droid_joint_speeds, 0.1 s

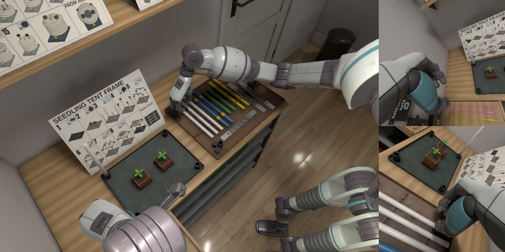R joints 29 43 -2 101 -121 89 145, 610 -436 106, -12 -17 -98, 68 70 -21, 20, tips 21 38 154, 34 78 155, 9 78 154. L joints 84 51 -49 112 66 -86 31, 697 199 435, 0 0 -100, -94 34 0, 36, tips 21 -30 153, 34 -86 155, 9 -86 154. Torso joints 534. Base. Camera 532 303 1003, 4 -57 -82, -100 -6 -1

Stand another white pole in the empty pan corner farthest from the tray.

[-0.12, -0.04, -0.03, -0.12, -0.04, -0.16, -0.09, 0.83, 0.000, 0.000, 0.000, 0.000, 0.000, 0.000, 0.000, 0.000, 0.000, 0.00, 0.00, 0.00, 0.00, 0.00, 0.00, 0.00, 0.70, 0.000, 0.000, 0.000, 0.000, 0.000, 0.000, 0.000, 0.000, 0.000, 0.000, 0.000, 0.000, 0.00]
